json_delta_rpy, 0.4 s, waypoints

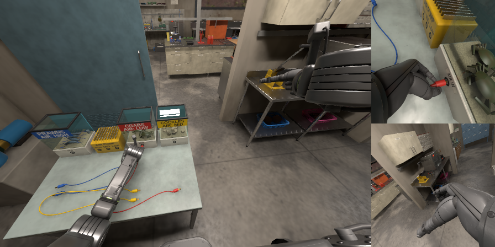R 445 -320 530, 87 16 -47, 13 -99 -10, 81, tips 13 -10 103, 18 89 104, 3 90 105, -11 90 102, -24 88 86. L 619 202 40, 68 -38 -63, -3 -87 50, 8, tips 15 -25 104, 13 -54 105, 6 -38 53, -9 -36 47, -18 -35 43. Base. Camera 135 -12 684, 72 -9 -68, -13 -99 0

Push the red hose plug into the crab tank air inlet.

{"right": {"position": {"x": -0.2, "y": -0.3, "z": 0.0}, "rotation": {"roll": -0.1, "pitch": 0.0, "yaw": 0.0}}, "left": {"position": {"x": -6.9, "y": -2.1, "z": -1.0}, "rotation": {"roll": -0.6, "pitch": -5.4, "yaw": 5.2}, "thumb": {"thumb_x": -1.0, "thumb_y": 0.9, "thumb_z": 0.0}, "index": {"index_x": 0.0, "index_y": -1.1, "index_z": 0.0}, "middle": {"middle_x": 0.0, "middle_y": 1.0, "middle_z": 4.0}, "ring": {"ring_x": 0.0, "ring_y": 1.0, "ring_z": 4.0}, "little": {"little_x": 1.0, "little_y": 2.0, "little_z": 2.0}}, "base": {"forward": -0.1, "left": 0.0, "turn_left": 0.0}}
